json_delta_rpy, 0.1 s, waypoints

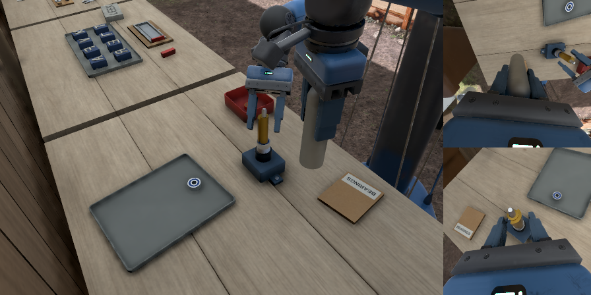R 534 -171 122, 64 31 -71, 44 -90 0, 47. L 637 -5 274, -1 -1 -100, -59 -81 1, 37. Base. Camera 1015 163 591, -53 -52 -67, -65 76 -7

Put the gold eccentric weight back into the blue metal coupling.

{"right": {"position": {"x": -0.6, "y": -0.6, "z": 8.6}, "rotation": {"roll": 0.0, "pitch": 0.0, "yaw": 0.1}}, "left": {"position": {"x": -0.7, "y": -0.2, "z": 1.5}, "grip": 0.29}, "base": {"forward": -0.3, "left": 0.0, "turn_left": 0.0}}
